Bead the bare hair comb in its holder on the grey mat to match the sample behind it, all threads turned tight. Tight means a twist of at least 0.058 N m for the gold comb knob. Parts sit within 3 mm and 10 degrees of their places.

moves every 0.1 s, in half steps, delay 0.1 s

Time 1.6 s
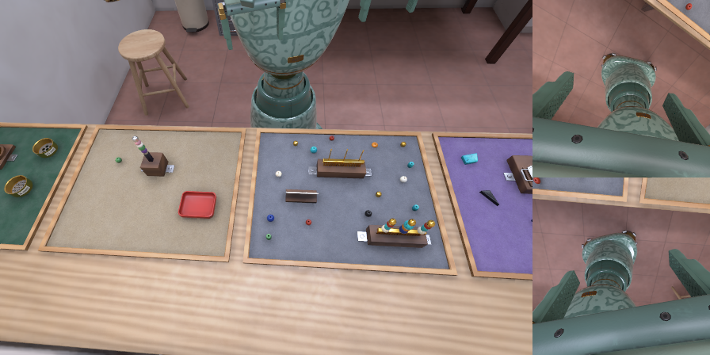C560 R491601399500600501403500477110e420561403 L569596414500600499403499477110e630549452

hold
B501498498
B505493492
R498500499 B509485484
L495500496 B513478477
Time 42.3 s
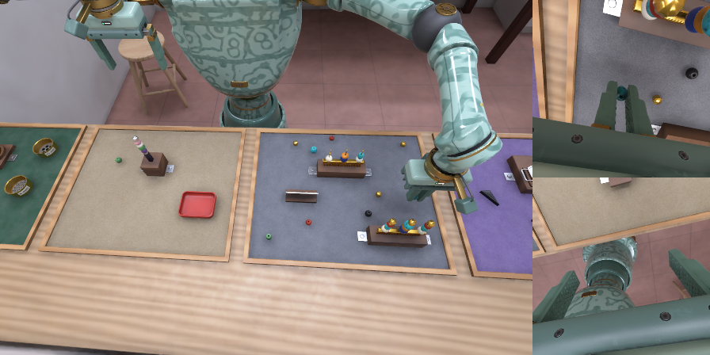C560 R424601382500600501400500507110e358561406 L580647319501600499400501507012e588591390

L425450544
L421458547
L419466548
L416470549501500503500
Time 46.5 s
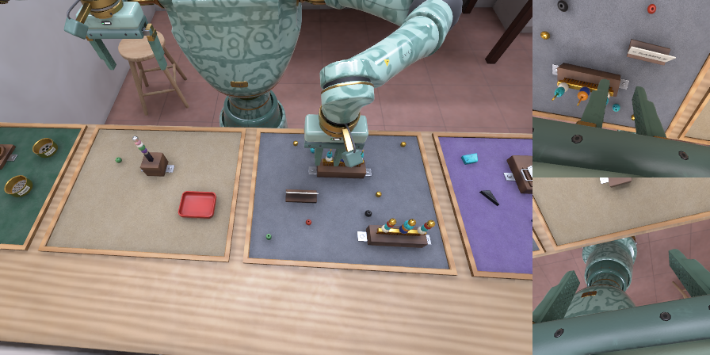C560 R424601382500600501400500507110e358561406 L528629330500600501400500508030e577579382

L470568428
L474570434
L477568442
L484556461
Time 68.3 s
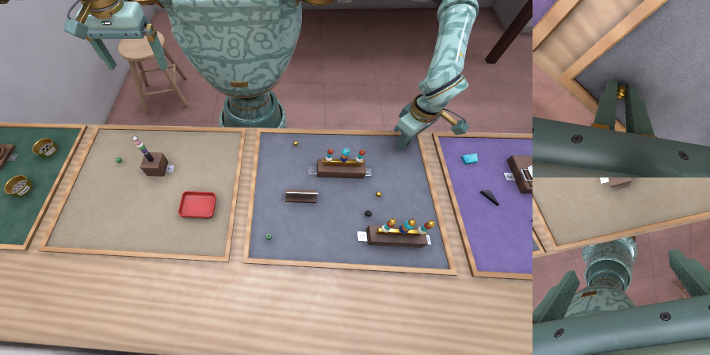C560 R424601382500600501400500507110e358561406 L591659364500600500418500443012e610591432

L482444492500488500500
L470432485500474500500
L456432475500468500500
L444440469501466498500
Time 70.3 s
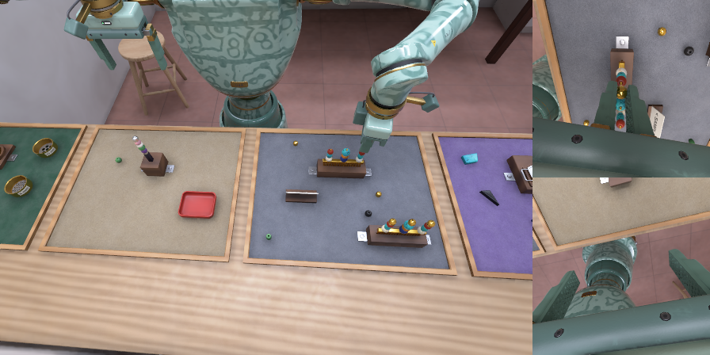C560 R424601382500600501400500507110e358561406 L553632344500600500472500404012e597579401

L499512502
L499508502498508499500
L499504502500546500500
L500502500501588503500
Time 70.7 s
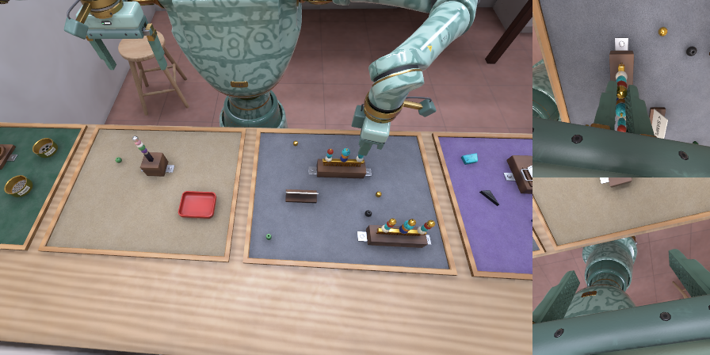C560 R424601382500600501400500507110e358561406 L553635344500600499465500406012e597580401

L499502502502606501500
L499500502500610500500
L499500502500610500500
L497500501502610501500
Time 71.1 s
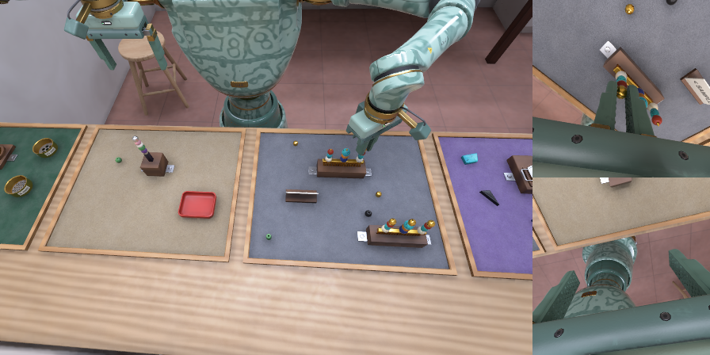C560 R424601382500600501400500507110e358561406 L553635344500600499409500460012e597583401

L497500501502610501500
L497500501502610501500
L497500501501608503500
L497500501501608503500
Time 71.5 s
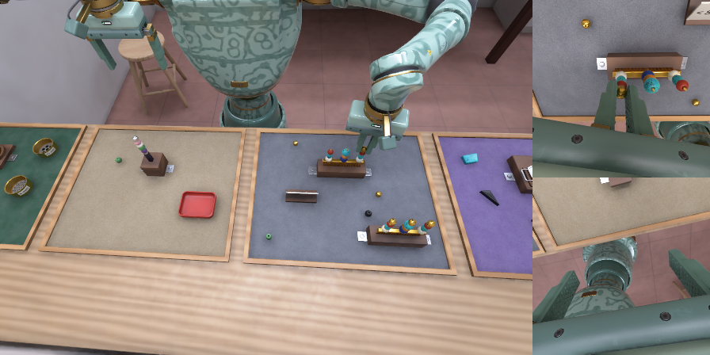C560 R424601382500600501400500507110e358561406 L553635344500600500413500550012e597587401

L498500504502610501500
L497500503502610501500
L497500501501610503500
L497500501501610503500
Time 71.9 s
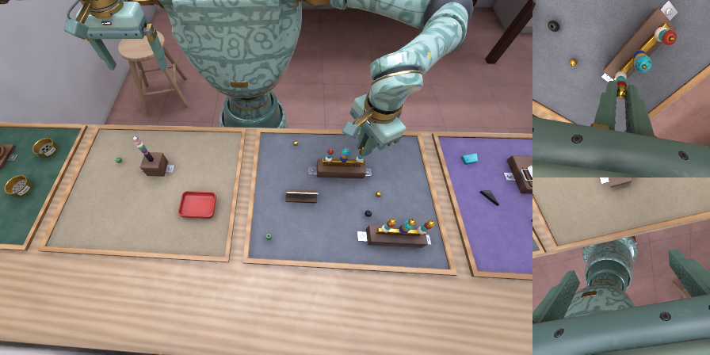C560 R424601382500600501400500507110e358561406 L553635344500600500469500595012e597590400

L497500503499610502500
L497500503500610500500
L497500501502610501500
L497500501502610501500
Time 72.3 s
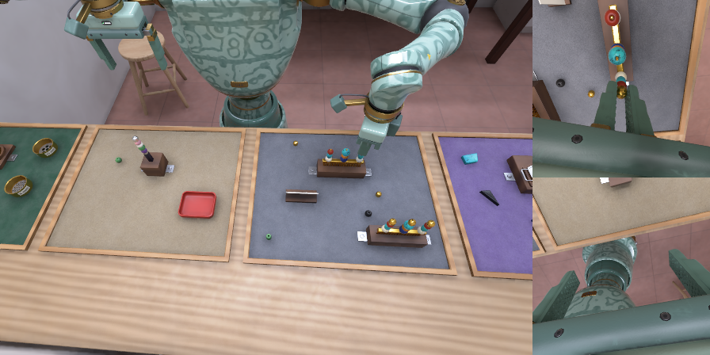C560 R424601382500600501400500507110e358561406 L553635344500600500550500587012e597594400

L497500501501610503500
L497500501501610503500
L497500501501608503500
L497500501499608502500
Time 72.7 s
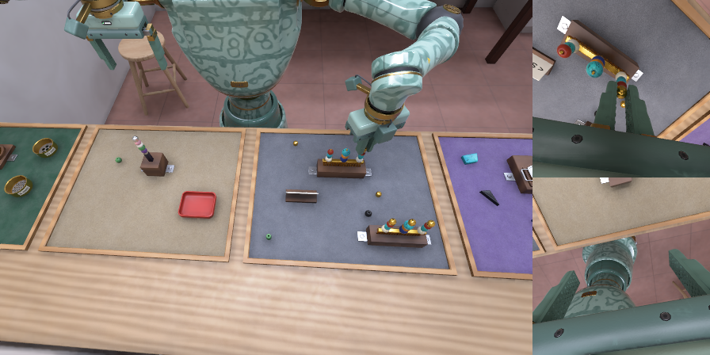C560 R424601382500600501400500507110e358561406 L553635344500600500598500521012e596597399

L497500501499610502500
L497500503501610503500
L496500500501610503500
L496500500501602503500
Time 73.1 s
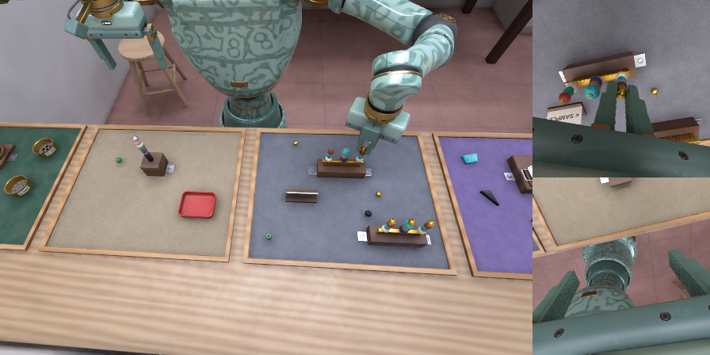C560 R424601382500600501400500507110e358561406 L553635344500600500582500442012e595602399

L497500503502564501500
hold
hold
L497500501499500502500
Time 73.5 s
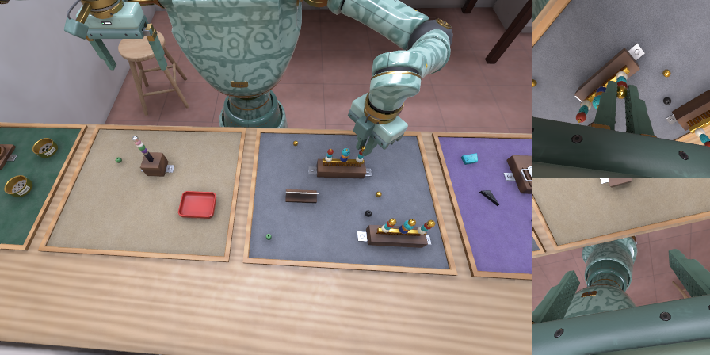C560 R424601382500600501400500507110e358561406 L553635344500600500553500415012e594605398

hold
hold
L496500500500498500510
hold
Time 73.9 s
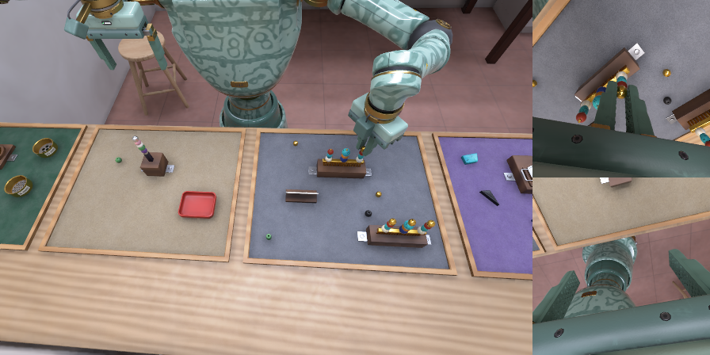C560 R424601382500600501400500507110e358561406 L553635344500600499553500415013e594605399

hold
hold
L501498503500492500500
L504498502500454500500
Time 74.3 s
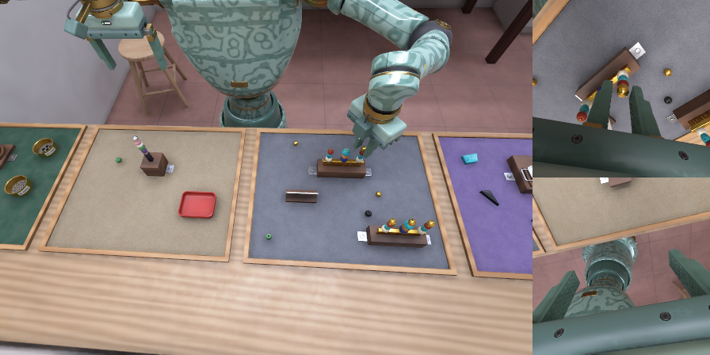C560 R424601382500600501400500507110e358561406 L553635344500600500554500416022e593605398

L504498500500412500500
L504500502500394500500
L501500503500392500500
L499498502500392500500
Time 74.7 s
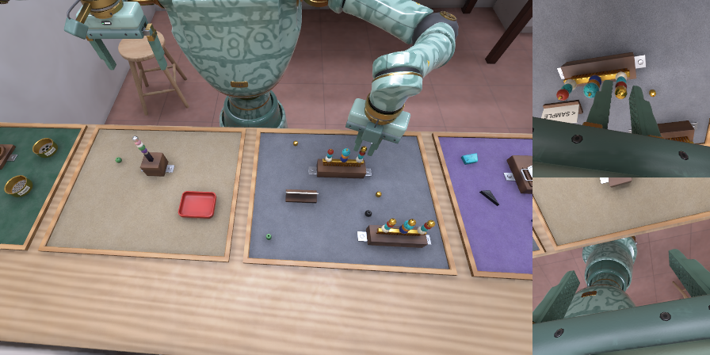C560 R424601382500600501400500507110e358561406 L553635344500600500594500466022e595601399

L500498500499390497500
L500498500499390497500
L499498502500390500500
L499498502500390500500
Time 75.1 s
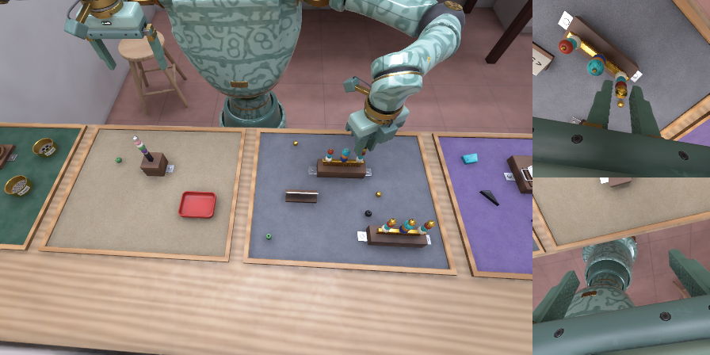C560 R424601382500600501400500507110e358561406 L553635344500600500588500547022e596596400

L499500502500392500500
L499500502498392499500
L500498500499390497500
L500498500500390500500
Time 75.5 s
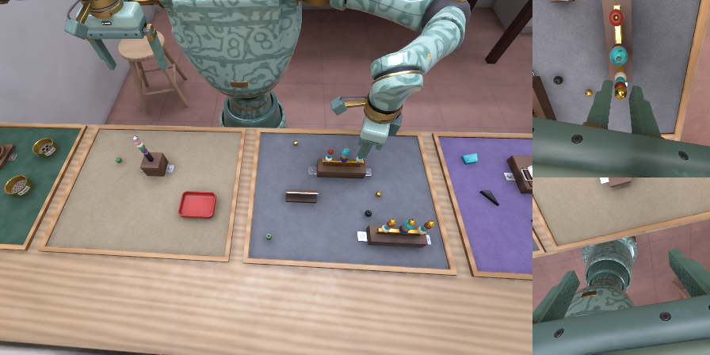C560 R424601382500600501400500507110e358561406 L553635344500600500525500597022e597592400

L499498502500392500500
L499498502500392500500
L499498502500390500500
L500500500501390498500
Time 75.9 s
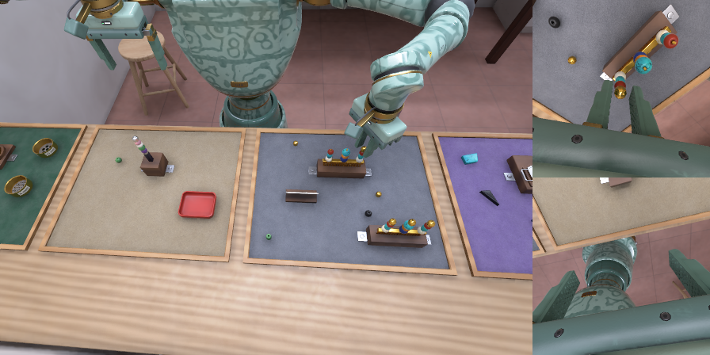C560 R424601382500600501400500507110e358561406 L553635344500600500445500583022e597589401

L500500500501390498500
L499498502498390499500
L501498503498390499500
L500498500500392500500
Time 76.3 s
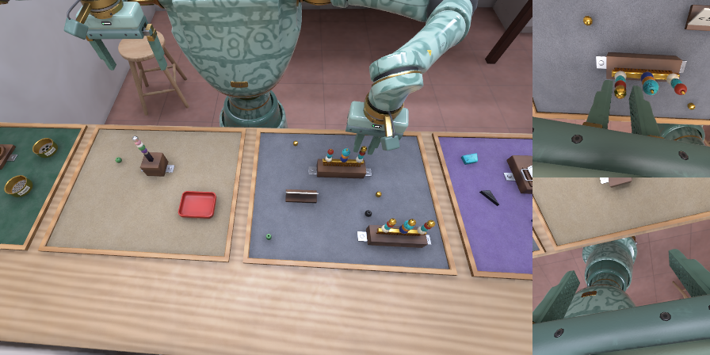C560 R424601382500600501400500507110e358561406 L553635344500600500401500514022e597586401

L500498500500392500500
L499500502498390499500
L499498502498390499500
L500498500500390500500
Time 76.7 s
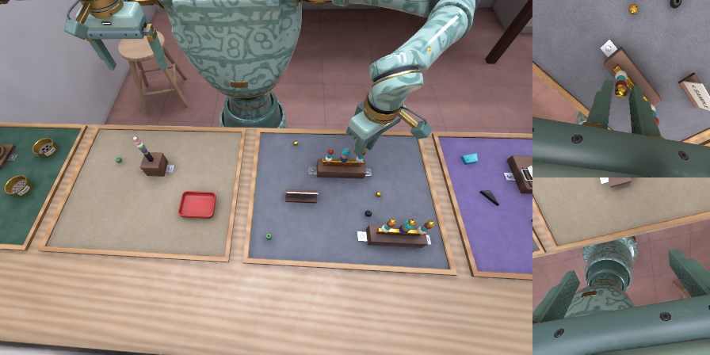C560 R424601382500600501400500507110e358561406 L553635344500600500423500436022e597583401

L500498500500400500500
L500498500500438500500
L499498502500478500500
hold
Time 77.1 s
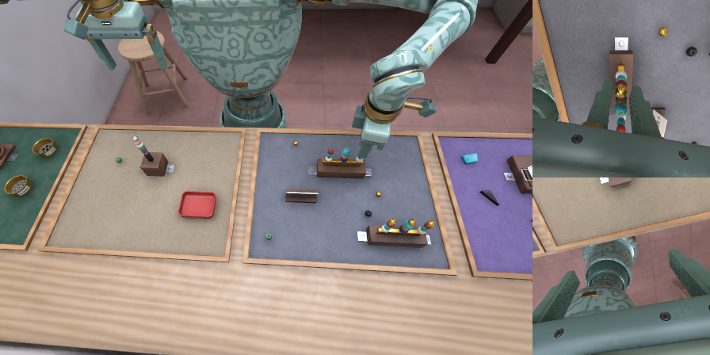C560 R424601382500600501400500507110e358561406 L553635344500600500471500404022e597580401

hold
L502500501500502500478
hold
hold
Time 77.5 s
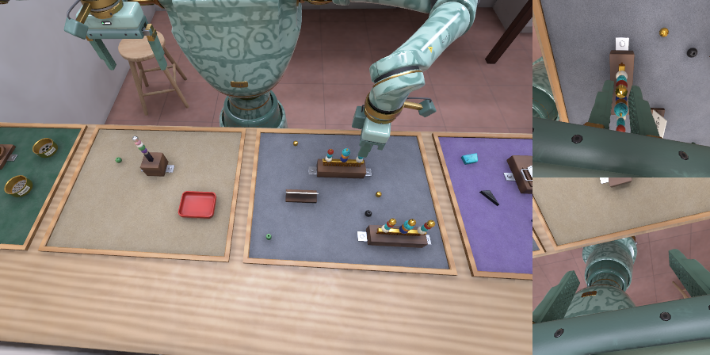C560 R424601382500600501400500507110e358561406 L553635344500600500471500404013e597580401

hold
L499498502500508500500
L499498502500546500500
L499500502500586500500
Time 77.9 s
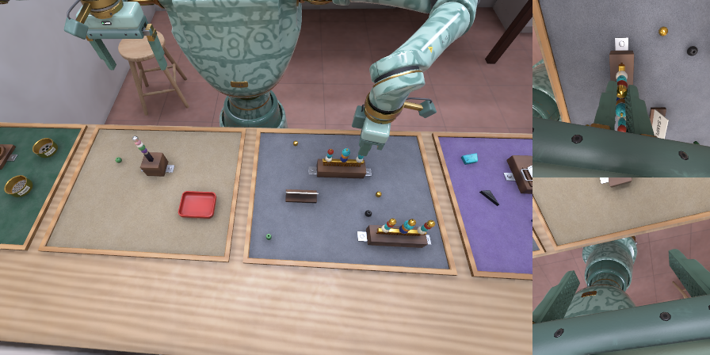C560 R424601382500600501400500507110e358561406 L553635344500600500464500407012e597580401

L500500500500606500500
L500500500502610501500
L500500500502608501500
L499500502499608502500
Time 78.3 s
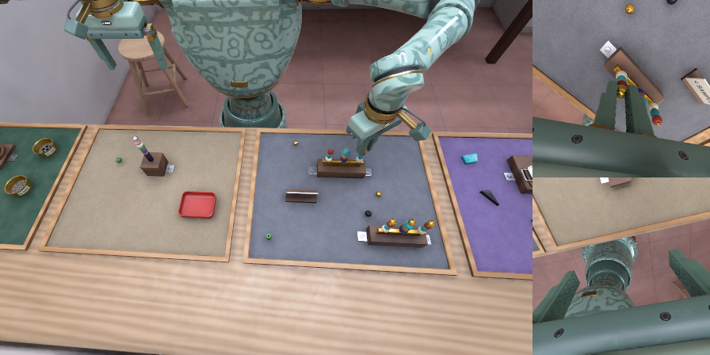C560 R424601382500600501400500507110e358561406 L553635344500600500408500460012e597583401

L499500502499610502500
L499500502502610501500
L499500502502608501500
L499500502502610501500
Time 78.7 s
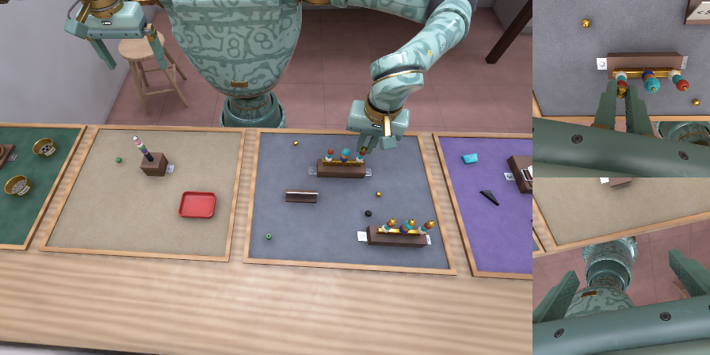C560 R424601382500600501400500507110e358561406 L553635344500600500409500541012e597587401

L499500502501610503500
L499500502501610503500
L499500502500610500500
L499500502500610500500
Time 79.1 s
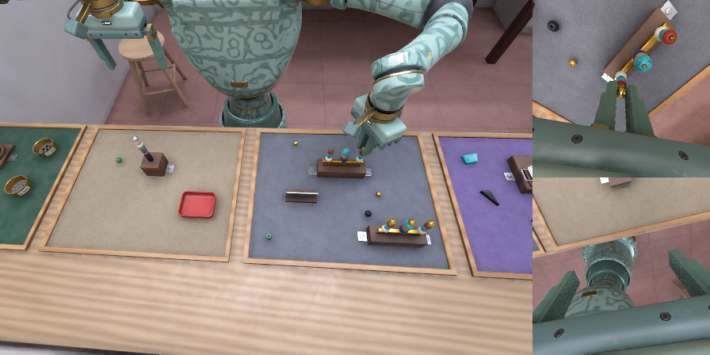C560 R424601382500600501400500507110e358561406 L553635344500600500469500595012e597590401

L499500502502608501500
L499500502502608501500
L499500502502610501500
L499500502502610501500
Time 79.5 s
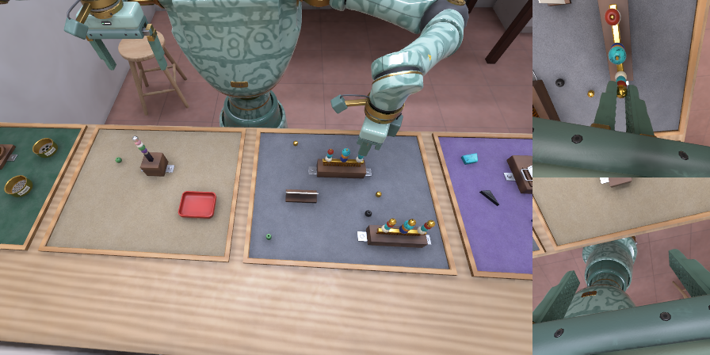C560 R424601382500600501400500507110e358561406 L553635344500600500550500587012e597594400

L499500502502608501500
L499500502501610503500
L499500502501610503500
L500500500499608502500
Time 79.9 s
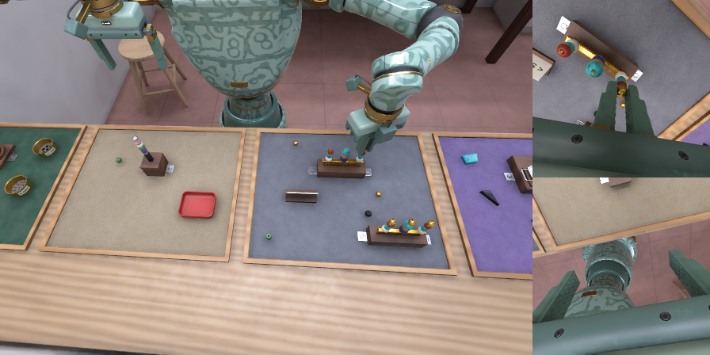C560 R424601382500600501400500507110e358561406 L553635344500600500598500521012e596598400

L500500500499608502500
L499500502499610502500
L499500502502610501500
L500500500502602501500
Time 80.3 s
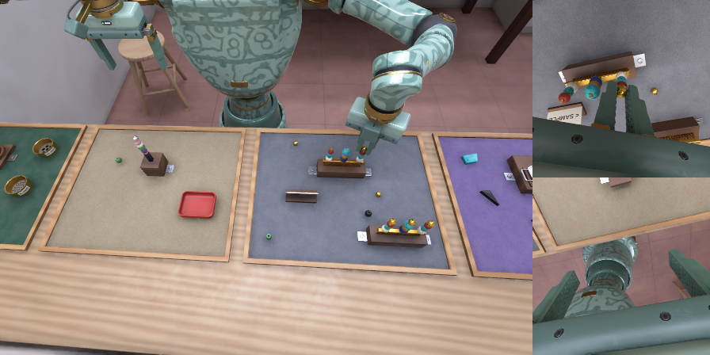C560 R424601382500600501400500507110e358561406 L554635344500600499581500442012e595602399

L500500500501562503500
L499500502499522502500
hold
hold
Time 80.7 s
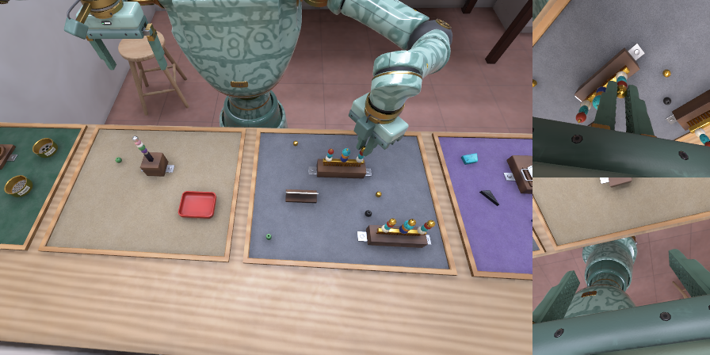C560 R424601382500600501400500507110e358561406 L553635344500600500553500415012e594605399

L500500500500498500510
hold
L499500502500492500500
L499500502500454500500
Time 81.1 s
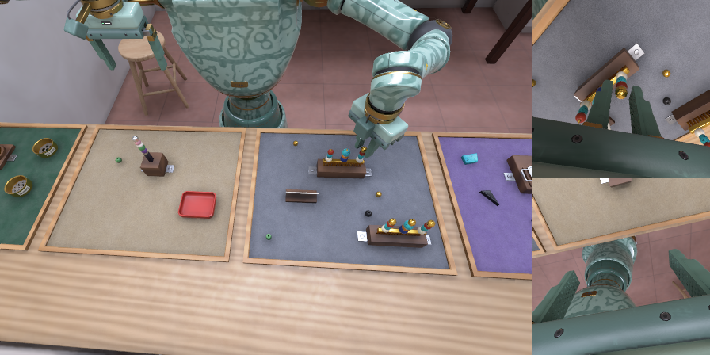C560 R424601382500600501400500507110e358561406 L553635344500600500554500416022e594605399

L502498501500412500500
L502498501500394500500
L499498502500392500500
L499498502500392500500
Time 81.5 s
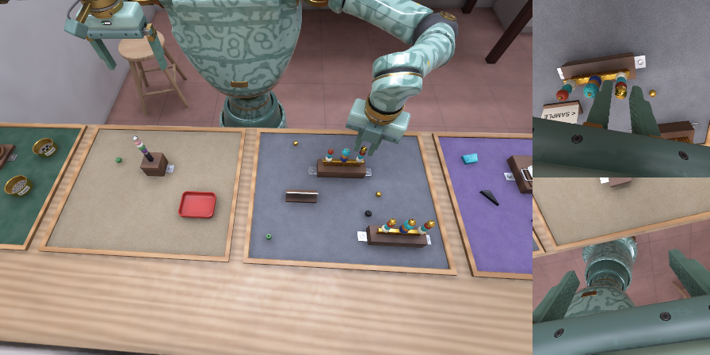C560 R424601382500600501400500507110e358561406 L553635344500600500594500466022e595601399

L500498500499390497500
L500498500499390497500
L499498502500390500500
L499498502500390500500
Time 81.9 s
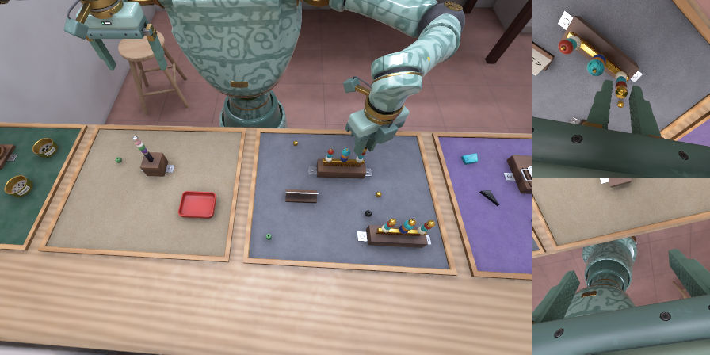C560 R424601382500600501400500507110e358561406 L553635344500600500583500556022e596595400

L499498502498392499500
L499500502498392499500
L500500500500390500500
L500498500500390500500
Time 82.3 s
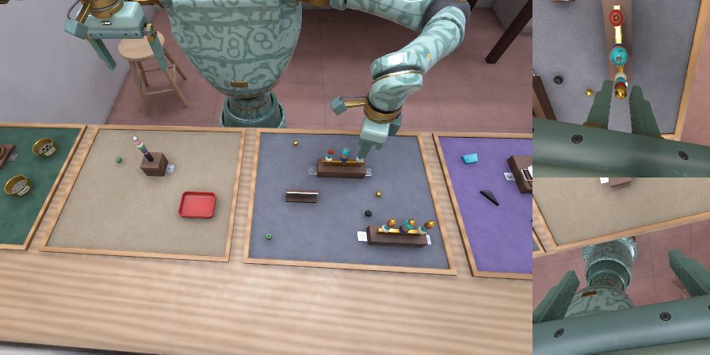C560 R424601382500600501400500507110e358561406 L553635344500600499525501597022e597592400

L499498502500392500500
L499498502501392498500
L500498500501390498500
L500498500500390500500
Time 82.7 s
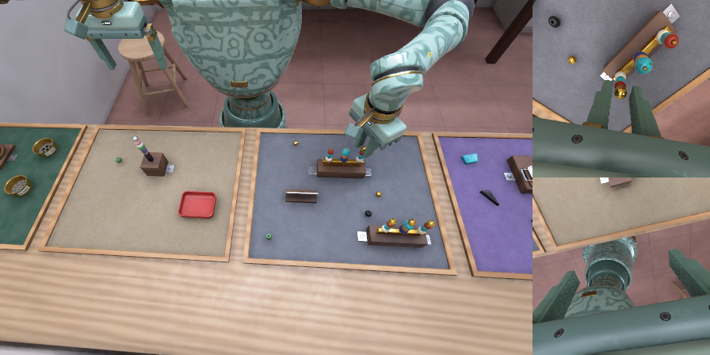C560 R424601382500600501400500507110e358561406 L553635344500600500445500583022e597589400

L499500502498390499500
L499498502498390499500
L499498502500392500500
L500500500500392500500
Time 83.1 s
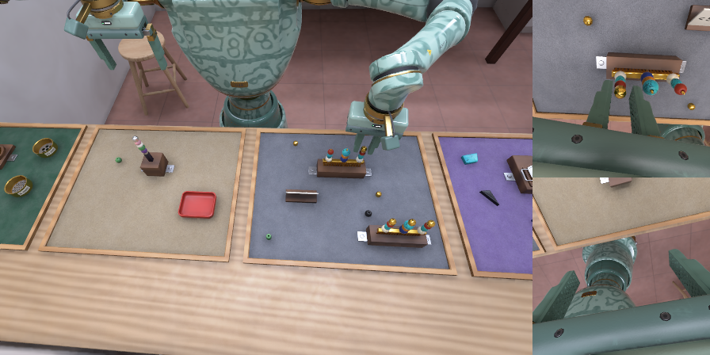C560 R424601382500600501400500507110e358561406 L553635344500600500401500515022e597586401

L500500500500390500500
L500498500498390499500
L501498503499390497500
L499498502500392500500
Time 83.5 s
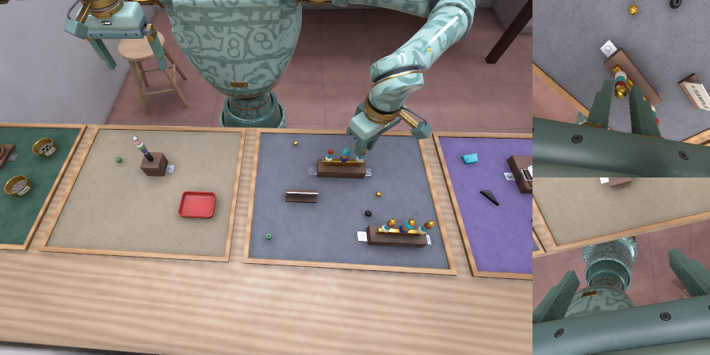C560 R424601382500600501400500507110e358561406 L553635344500600500423500436022e597583401

L500498500500400500500
L500498500500436500500
hold
hold
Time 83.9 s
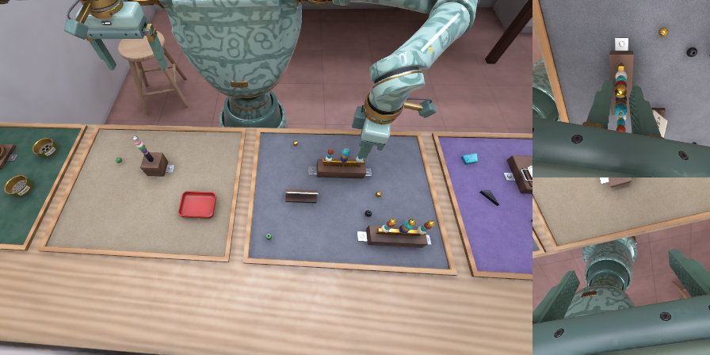C560 R424601382500600501400500507110e358561406 L553635344500600500471500404022e597580401

L499500502500500500500
hold
hold
L500498500500502500478
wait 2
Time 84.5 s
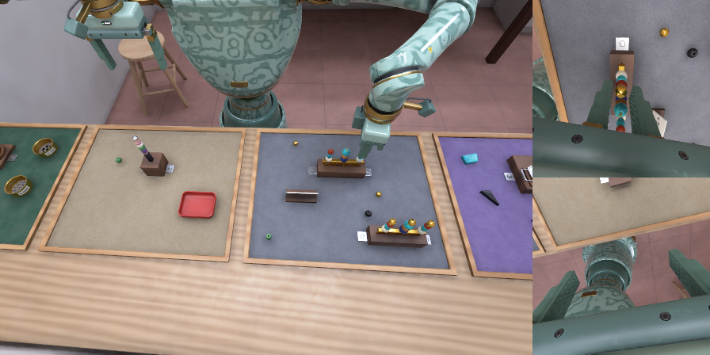C560 R424601382500600501400500507110e358561406 L553635344500600500471500404013e597580401

hold
L501500503498506499500
L499500502500546500500
L499500502502588501500
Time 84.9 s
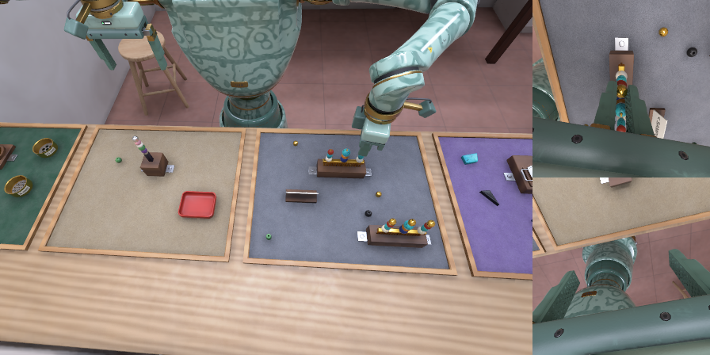C560 R424601382500600501400500507110e358561406 L553635344500600500469500405012e597580401

L500500500502606501500
L499500502499608502500
L499500502499608502500
L499500502502610501500
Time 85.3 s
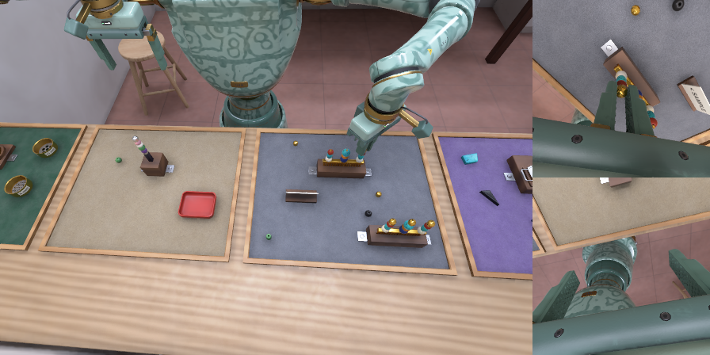C560 R424601382500600501400500507110e358561406 L553635344500600500413500450012e597583401

L500500500502610501500
L499500502500610500500
L499500502499610502500
L499500502502610501500
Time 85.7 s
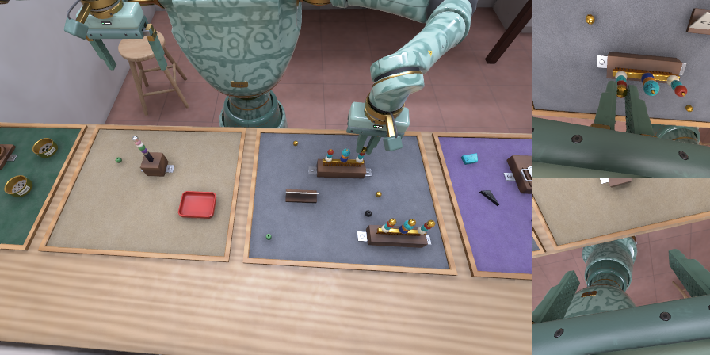C560 R424601382500600501400500507110e358561406 L553635344500600500405500531012e597587401

L499500502502608501500e500508500
L497500501502608501500
L497500501499610502500
L497500501501610503500
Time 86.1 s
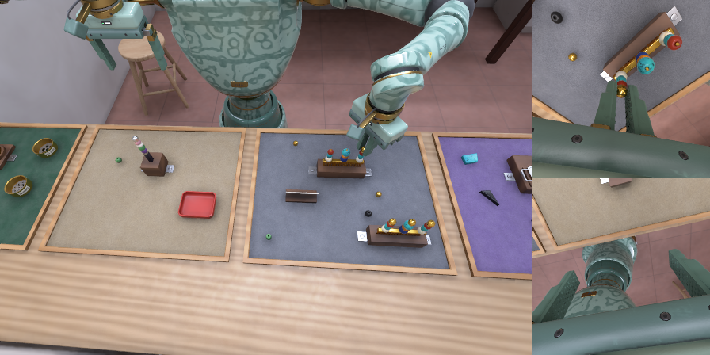C560 R424601382500600501400500507110e358561406 L553635344500600500459500591012e597589400

L497500501502610501500
L499500502502610501500
L499500502501610503500
L499500502499610502500
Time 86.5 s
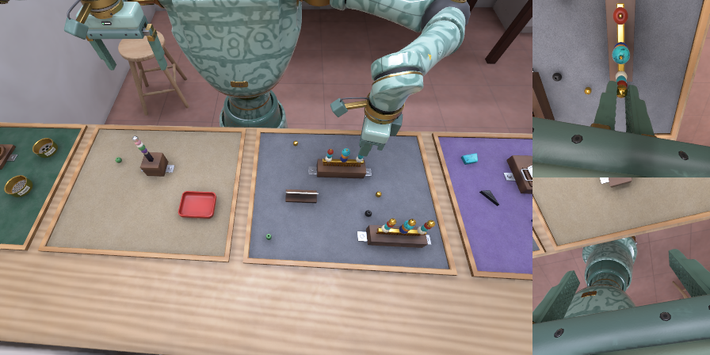C560 R424601382500600501400500507110e358561406 L553635344500600500540500592012e597593400

L499500502500610500500
L499500502500608500500
L499500502502608501500
L499500502502610501500
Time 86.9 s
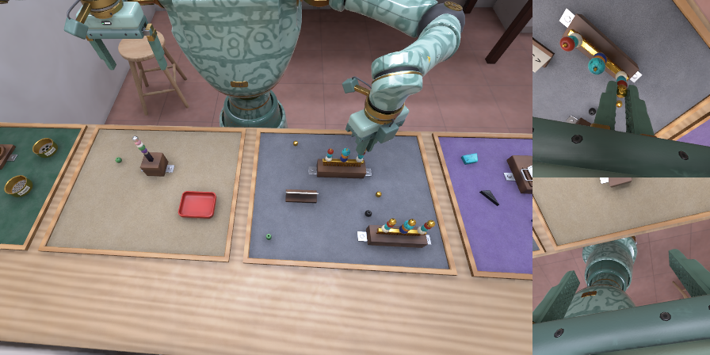C560 R424601382500600501400500507110e358561406 L553635344500600499595500531012e596597400

L499500502501610503500
L500500500501608503500
L500500500501608503500
L499500502500602500500
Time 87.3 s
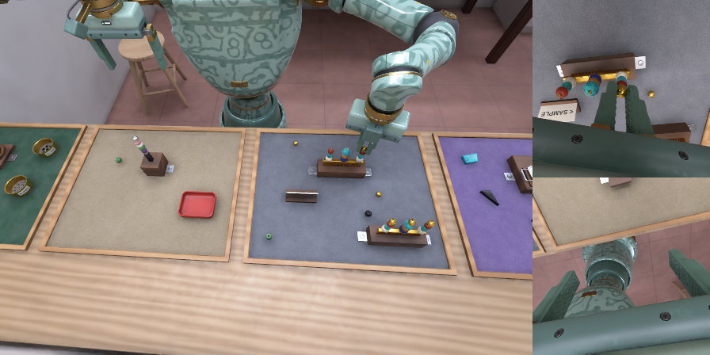C560 R424601382500600501400500507110e358561406 L553635344500600500587500451012e595601399

L499500502500564500500
hold
hold
L499500502500500500500
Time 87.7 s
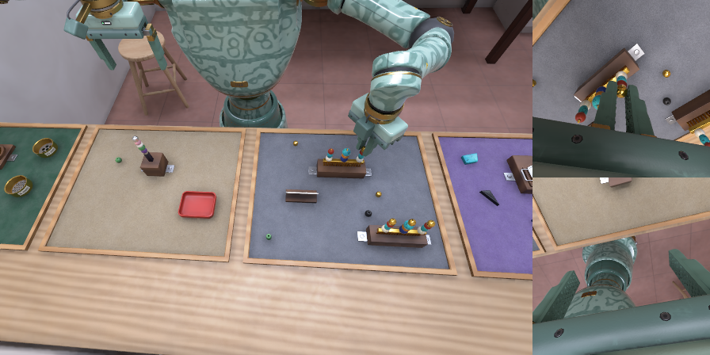C560 R424601382500600501400500507110e358561406 L553635344500600500554500416012e594604399

L499500502500500500510
hold
hold
hold
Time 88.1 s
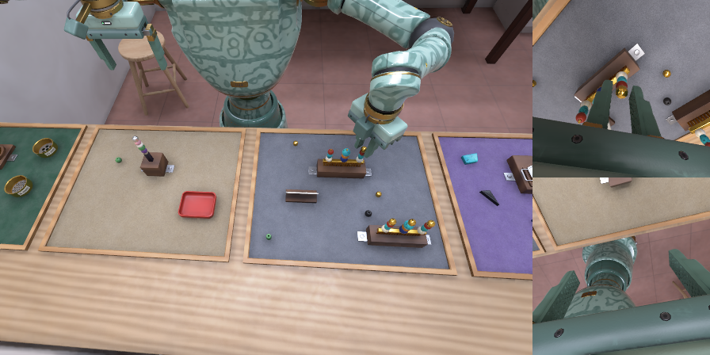C560 R424601382500600501400500507110e358561406 L553635344500600500554500416022e594604399

L500500500500492500500
L500500500500454500500
L502498501500412500500
L501498503498394499500
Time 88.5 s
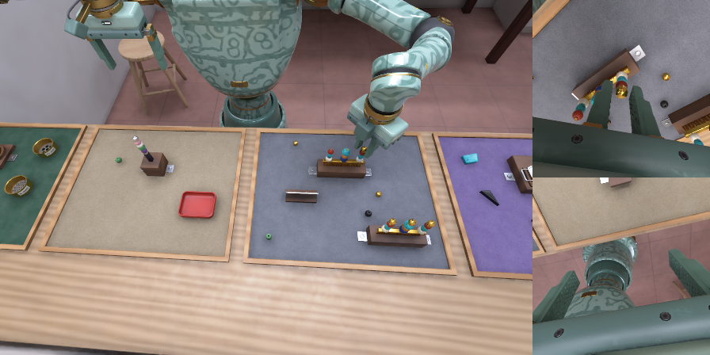C560 R424601382500600501400500507110e358561406 L553635344500600500566500425022e594603399

L499498502498392499500
L500498500500392500500
L500498500500390500500
L499498502498390499500
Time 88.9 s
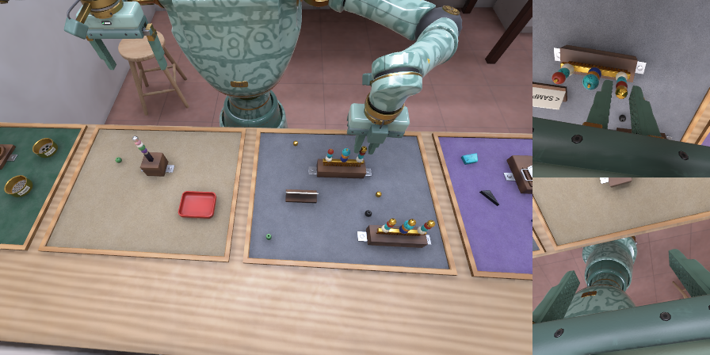C560 R424601382500600501400500507110e358561406 L553635344500600500600500496022e596598400

L499498502498392499500
L499498502500392500500
L500498500500390500500
L500498500501390498500
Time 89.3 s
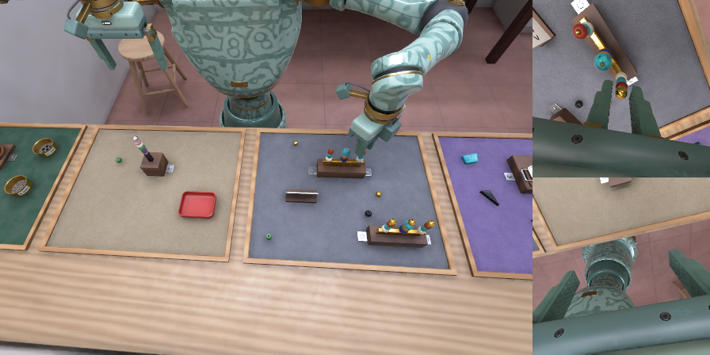C560 R424601382500600501400500507110e358561406 L553635344500600500570501572022e597594400

L499500502501390498500
L499500502500392500500
L499498502498392499500
L499498502498390499500
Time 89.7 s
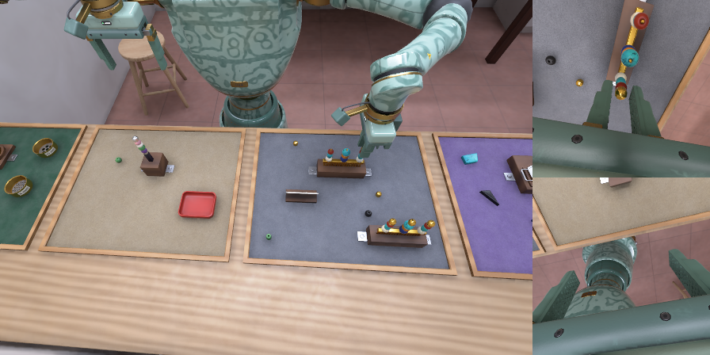C560 R424601382500600501400500507110e358561406 L553635344500600500494500600022e597590400

L500498500500390500500
L500498500500390500500
L499500502500392500500
L499500502500392500500
